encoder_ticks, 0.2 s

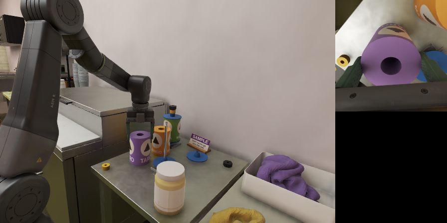R joints -6 28 87 0 65 -31, 529 -18 121, 0 0 -100, 60 -80 0, 87. Torso joints 279. Base. Camera -89 -456 438, 86 43 -26, 46 -89 4
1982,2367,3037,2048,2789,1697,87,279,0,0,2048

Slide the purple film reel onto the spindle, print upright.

1984,2343,3011,2049,2837,1774,76,280,0,0,2048
